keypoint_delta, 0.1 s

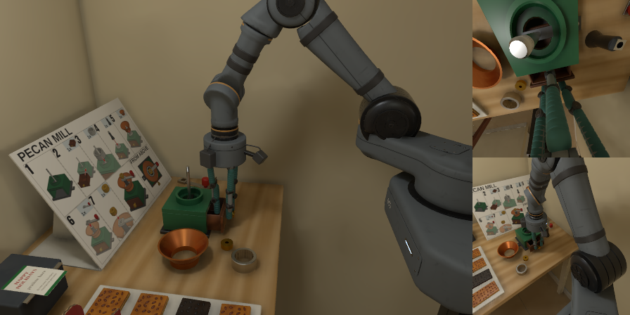R -26 496 756, 0 100 -2, -37 2 93, 30. Camera 544, 0 42 91, 100 0 0

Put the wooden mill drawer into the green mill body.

R501490500
